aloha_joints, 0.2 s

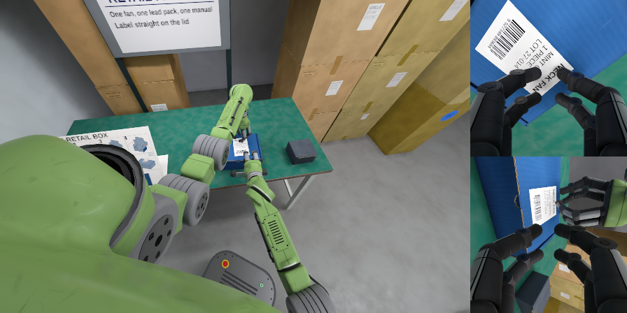R joints -46 -18 44 75 -10 -46 36, 528 175 149, 77 46 -44, 38 23 90, 14, tips 19 -15 146, 18 15 146, -18 15 146, -18 -15 147. L joints 8 36 31 29 40 -119 -72, 654 281 114, 0 0 -100, 25 97 0, 18, tips 18 17 146, 18 -17 146, -18 -17 146, -18 17 146. Torso joints 751. Base. Camera 100 35 787, 52 26 -82, 44 -90 0
[0.144, 0.634, 0.539, 0.512, 0.701, -2.069, -1.265, 0.14, 0.018, 0.017, 0.146, 0.018, -0.017, 0.146, -0.018, -0.017, 0.146, -0.018, 0.017, 0.146, -0.797, -0.323, 0.772, 1.304, -0.171, -0.798, 0.620, 0.11, 0.019, -0.015, 0.146, 0.018, 0.015, 0.146, -0.018, 0.015, 0.146, -0.018, -0.015, 0.147, 0.751, 0.000, 0.000, 0.000]

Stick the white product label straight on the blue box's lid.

[0.125, 0.468, 0.696, 0.578, 0.758, -2.164, -1.191, 0.16, 0.018, 0.017, 0.146, 0.018, -0.018, 0.146, -0.018, -0.018, 0.146, -0.018, 0.018, 0.146, -0.697, -0.455, 0.837, 1.413, -0.023, -0.808, 0.459, 0.11, 0.019, -0.015, 0.146, 0.018, 0.015, 0.146, -0.018, 0.015, 0.146, -0.018, -0.015, 0.147, 0.751, 0.000, 0.000, 0.000]
